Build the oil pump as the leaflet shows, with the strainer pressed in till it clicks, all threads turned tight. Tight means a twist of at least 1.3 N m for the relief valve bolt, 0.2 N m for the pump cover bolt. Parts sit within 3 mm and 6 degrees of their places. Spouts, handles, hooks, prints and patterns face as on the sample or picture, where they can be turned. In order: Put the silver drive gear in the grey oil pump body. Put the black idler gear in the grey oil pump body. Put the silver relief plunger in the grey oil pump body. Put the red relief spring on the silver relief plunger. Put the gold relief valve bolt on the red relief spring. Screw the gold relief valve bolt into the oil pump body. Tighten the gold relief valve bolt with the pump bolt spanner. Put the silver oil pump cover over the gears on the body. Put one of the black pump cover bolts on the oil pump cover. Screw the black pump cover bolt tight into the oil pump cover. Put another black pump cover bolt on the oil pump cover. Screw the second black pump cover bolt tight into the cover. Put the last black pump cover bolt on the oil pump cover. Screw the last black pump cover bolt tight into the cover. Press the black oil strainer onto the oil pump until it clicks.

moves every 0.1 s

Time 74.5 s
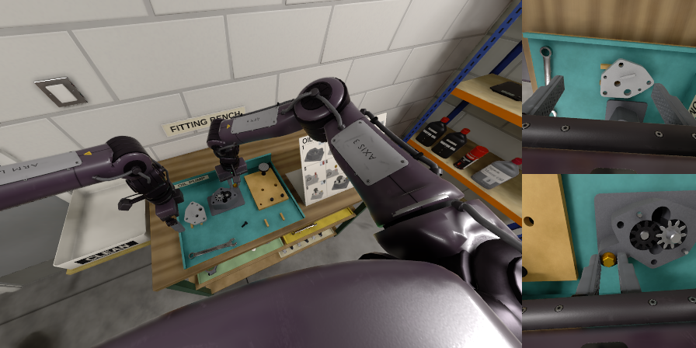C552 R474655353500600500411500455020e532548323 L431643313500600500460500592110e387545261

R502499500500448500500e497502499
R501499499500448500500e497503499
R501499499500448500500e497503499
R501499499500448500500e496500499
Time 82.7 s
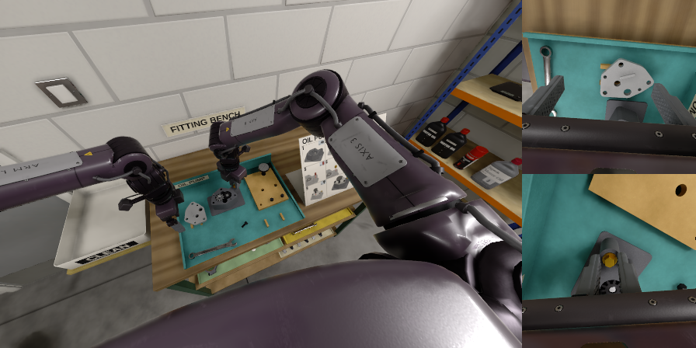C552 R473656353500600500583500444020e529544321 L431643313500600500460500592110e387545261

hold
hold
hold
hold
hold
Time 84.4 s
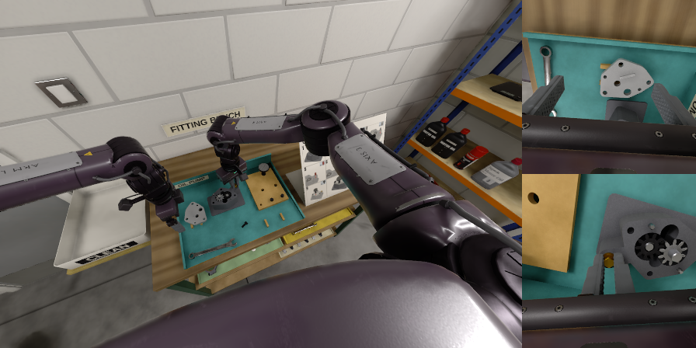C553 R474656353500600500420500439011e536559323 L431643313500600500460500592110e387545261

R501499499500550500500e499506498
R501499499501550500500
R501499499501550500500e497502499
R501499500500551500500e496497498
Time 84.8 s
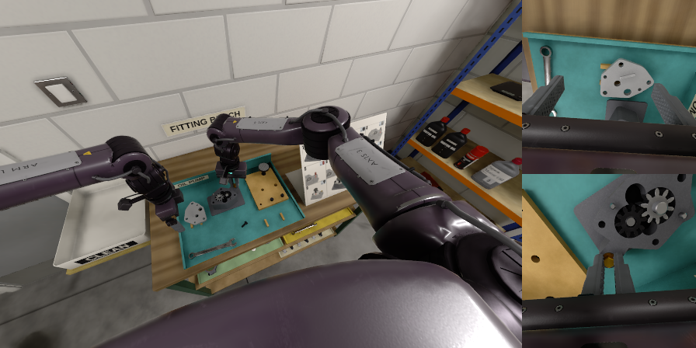C553 R474656353500600500400500503011e536561323 L431643313500600500460500592110e387544261

R501499500500551500500
R501499499501550500500e497500499
R501499499501550500500
R501500499500551500500e498502498
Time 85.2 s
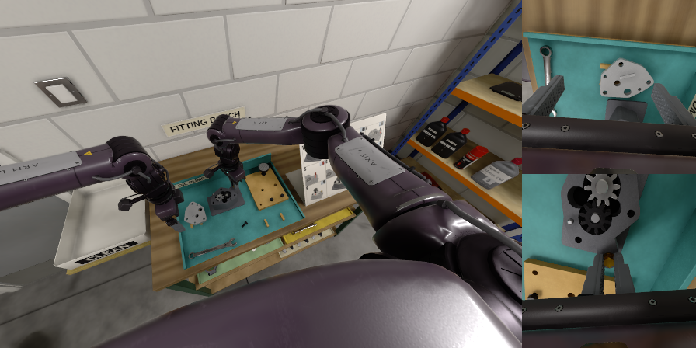C552 R473656353500600500438500579011e536561323 L431643313500600500460500592110e387545261

R501501499500551500500e497500498
R501501499500550500500e495502499
R501502499500550500500e497502498
R501503499500546500500
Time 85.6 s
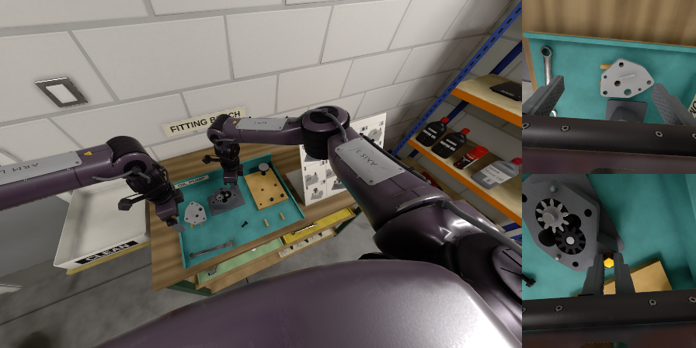C552 R473656353500600500512500599011e536561324 L431643313500600501460500592110e387545261

R501504499500541500500e497505498
R501504499500535500500e495502499
R501505499500529500500e498505498
R501506499500522500500e497507498
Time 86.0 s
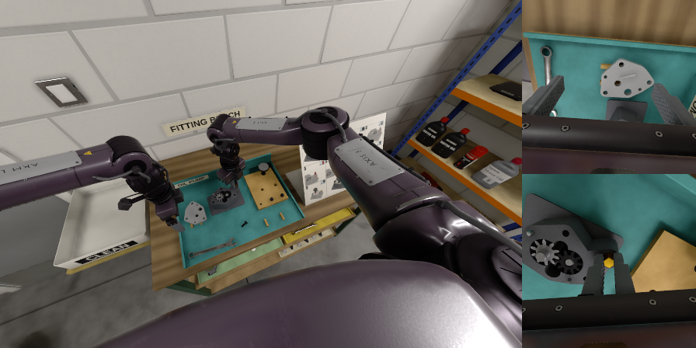C552 R473656354500600500562500579011e536562324 L431643314500600501460500592110e386545262

R501507499500515500500
R501507499500508500500
hold
hold
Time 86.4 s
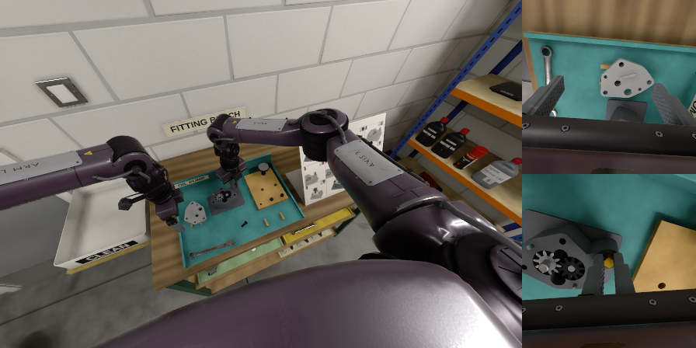C552 R473656354500600500571500570011e536562324 L431643314500600501460500592110e386545262

R501503499500500500500 L495500505
R501500499500499500511 L487499511
R501499499e500496499 L479499517
R501497499e497495500 L473499522
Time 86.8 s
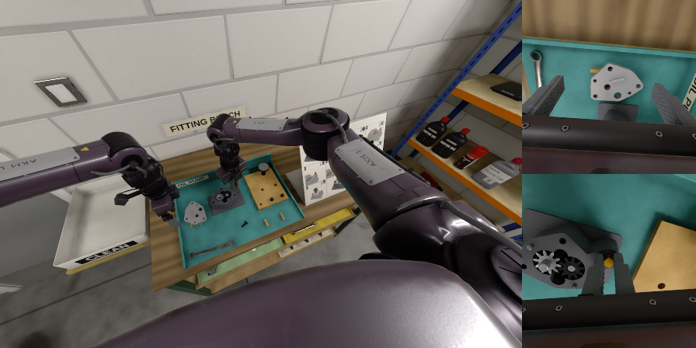C552 R473656353500600500571500570011e536561323 L425643318500600500460500592110e387544261

R501489499500499500500e498490500 L469498527
R501480498500497500524e499483501 L467498529
R500478493500488500500e499477500 L470498525
R499485487500478500500e497479500 L476499519
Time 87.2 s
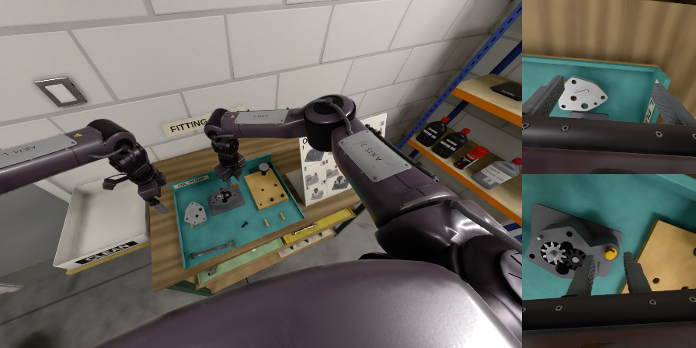C553 R473650352500600500565500576035e537554324 L411643330501600500460500592110e389544264

R497492483500471500500e496486500 L484499513
R496499481500467500500e495492499 L490499507
R496501481500465500500e494493499 L497499504
R496501481500464500500e493492498
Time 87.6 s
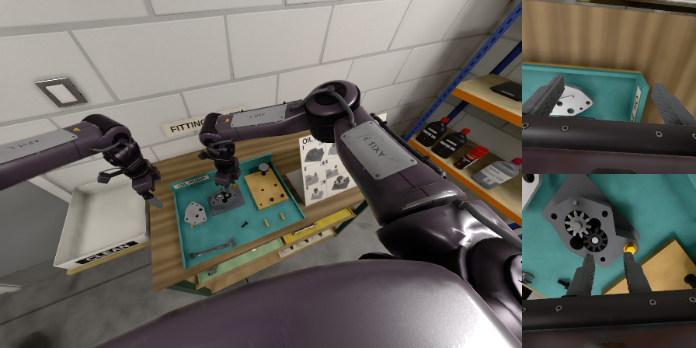C553 R471648346500600500528500596035e536549324 L405643334501600500460500592110e391544267

R496502481500465500500e493496498
R496502480500465500500e494498498 L501499498
R495500481500465500500e491496497
R496501481500464500500
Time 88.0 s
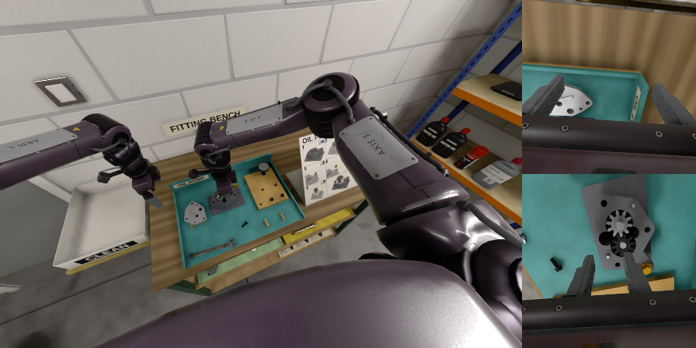C553 R469649336500600500466500594035e534545323 L405643335500600500460500592110e391544267

R496501481500464500500
R496502481500465500500
R496502482500465500500 L501499499500501500500
R495501482500465500500e489491495
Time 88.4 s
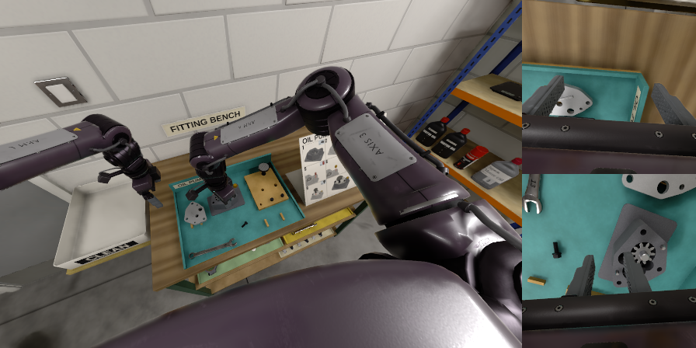C552 R466650328500600500422500562035e531543322 L405643335501600500460500592110e391545267

R496501481500465500500e488489494
R496501481500465500500
R496501481500465500500
R496501481500464500500
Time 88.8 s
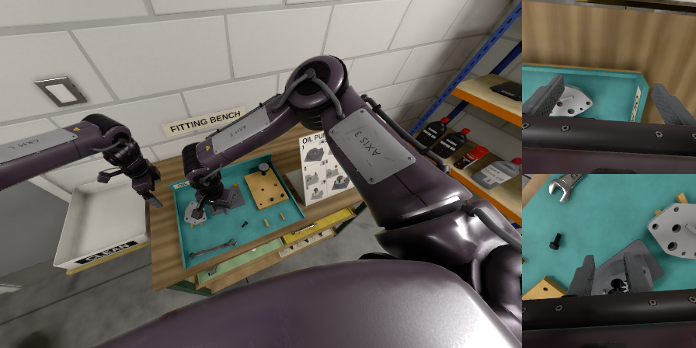C552 R464651320500600500401500512035e526538319 L405643335501600500461500592110e391544267

R496501482500464500500
R496501481500465500500
R495501481500465500500e492503497
R496501481500465500500e493507498
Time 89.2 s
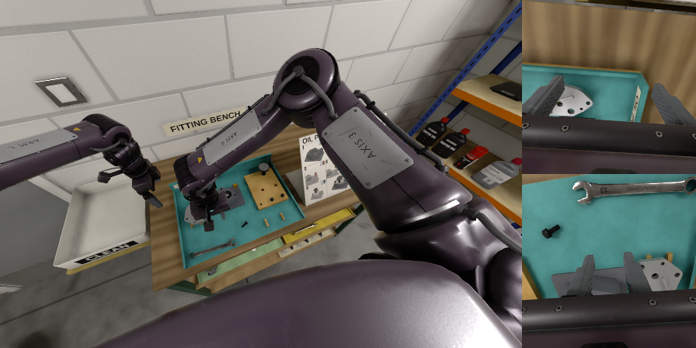C552 R462652312500600501409500458035e521536317 L405643335501600500461500592110e391545267

R496502481500465500500e494506498
R495501482500465500500e494507498
R495501481500464500500e492506497
R496501481500464500500e489501494
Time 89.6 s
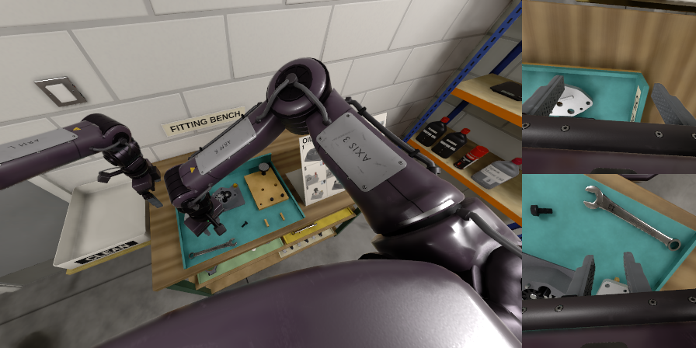C552 R459652304500600501445501417035e518538315 L405643335501600500461500592110e391544267

R496501481500465500500e492503496
R496501481500465500500e494509498
R496503481500464500500e494509498
R496505483500465500500e492513497
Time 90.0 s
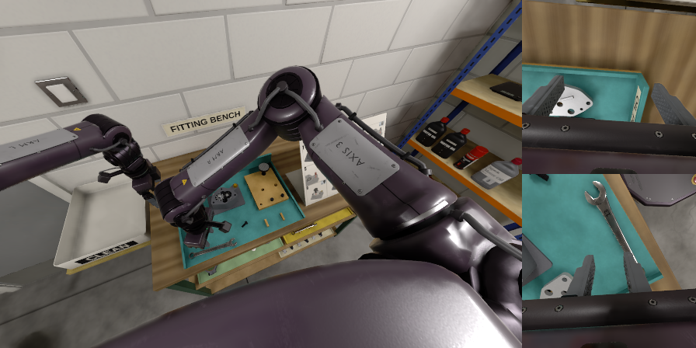C552 R457653297500600501490501401035e515540314 L405643335501600500461500592110e391545267

R496511484500471500500e494521499
R497517488500478500500e496526500
R499517493500487500500e498523501
R501512497e499516500
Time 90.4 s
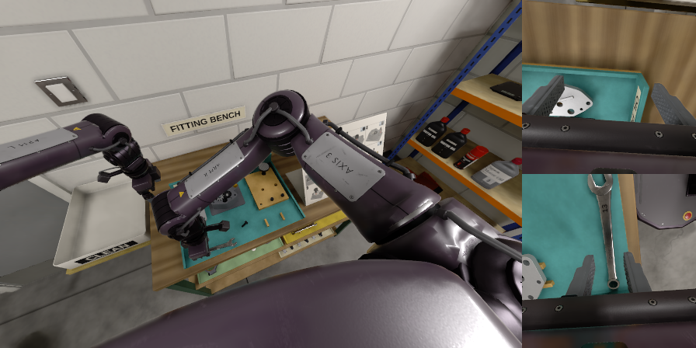C552 R455660291500600501531500405035e513549313 L405642335501600500461500592110e391544267

R501506499
hold
R502500499
hold
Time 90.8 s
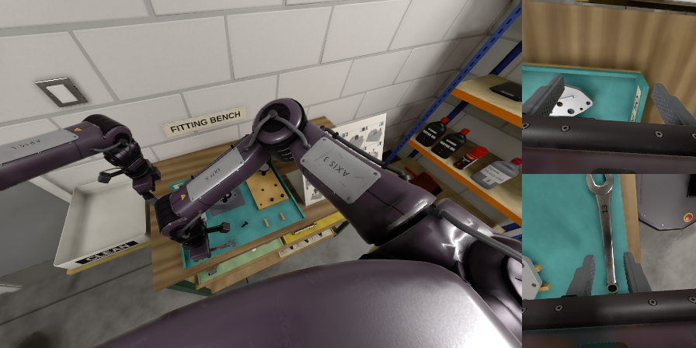C552 R455662291500600501531500405035e513552313 L405643335501600500461500592110e391545267

hold
hold
R501499500
R500499500
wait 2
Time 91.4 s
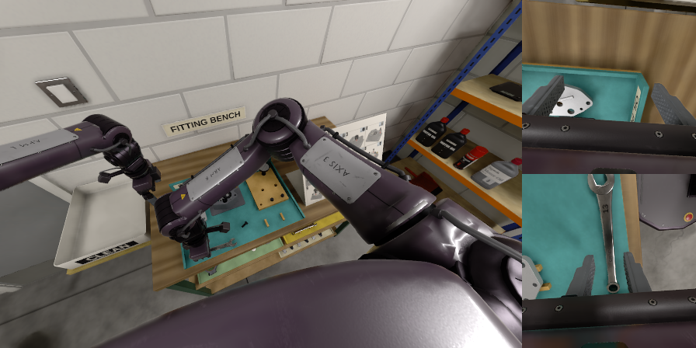C552 R455662291500600501531500405035e513552313 L405643335501600500461500592110e391545267

hold
R501509499e501513500
R501518499499499500500e502524500
R502516499e503522500
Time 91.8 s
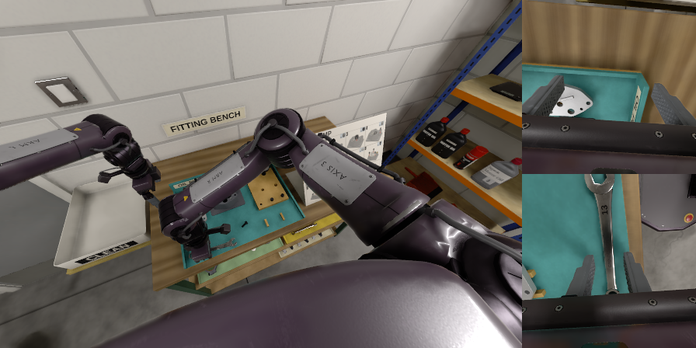C552 R455666291500600500532500405035e513557313 L405643335501600500461500592110e391545267

R502510499e503514500
R501504499
hold
hold
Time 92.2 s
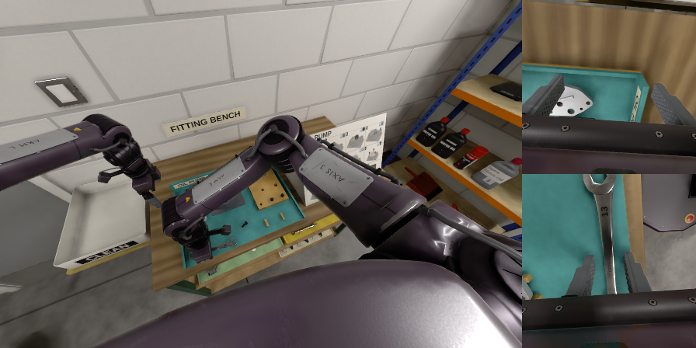C552 R455669291500600500532500405035e514560313 L405643335501600500461500592110e391545267

R501500499500500501465
hold
hold
hold
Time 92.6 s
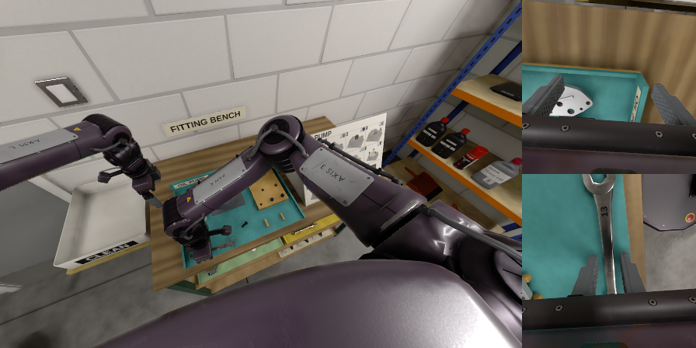C552 R455669291500600500532500405020e514560313 L405643335501600500461500592110e391545267

hold
hold
hold
hold
R501490499
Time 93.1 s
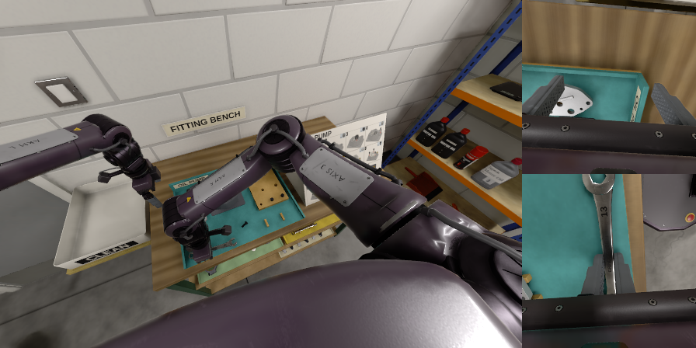C552 R455668291500600500532500405012e514560314 L405643335501600500461500592110e391545267

R502479500501501500500
R504468503501505500500
R506462506500510500500
R511468513499520499500
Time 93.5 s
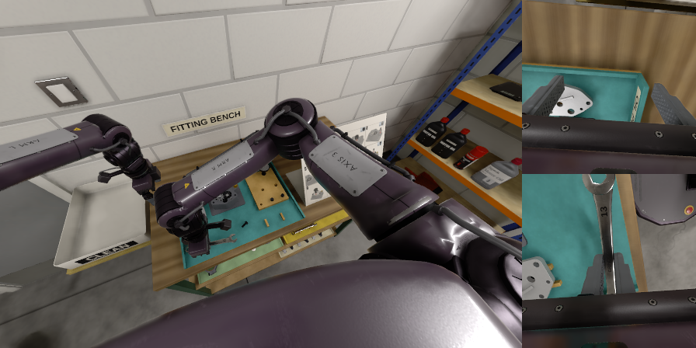C552 R457654293499600500520500402012e518553317 L405643335501600500461500592110e391545267

R516479519500529499500
R517490521500533500500
R517497521500534500500
R517500521500534500500
